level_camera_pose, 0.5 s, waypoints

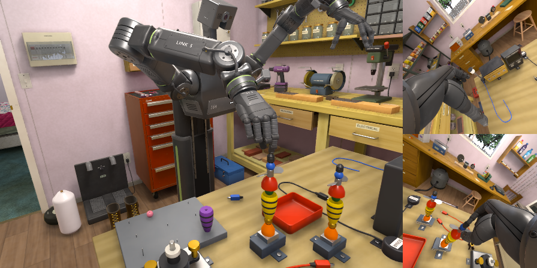R 124 181 460, 15 99 -4, 24 -7 -97, 10, tips 13 23 104, 13 55 104, 5 37 63, -8 34 56, -18 33 50. L 473 -7 821, 0 100 0, -66 0 75, 81, tips 13 10 103, 18 -89 104, 3 -90 105, -11 -90 102, -24 -88 86. Base. Camera 419, -2 31 95, 100 5 0
R531545365515599496524493403010t500500500i500500500m500500500r500500500l500500500 L618498455500600500434500575081t500500500i500500500m500500500r500500500l500500500 B500500500

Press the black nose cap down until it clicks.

R531541365514599499524496403011i500502503m500501500 L618498454500600500434500575081
